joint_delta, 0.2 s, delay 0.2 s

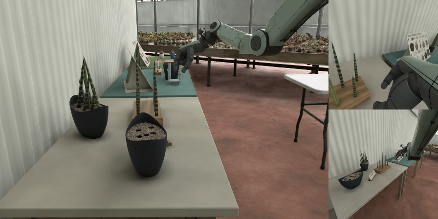R joints 54 41 62 37 -72 -11, 637 -484 217, 31 37 -87, 82 -57 5, 20, tips 20 28 148, 20 82 150, 8 52 89, -13 48 80. Torso joints 765. Base. Camera 360 927 437, 24 -93 -29, -97 -24 -2

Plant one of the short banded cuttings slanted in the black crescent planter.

R448476434513653626484t501514498i502486498m500500498r500500498
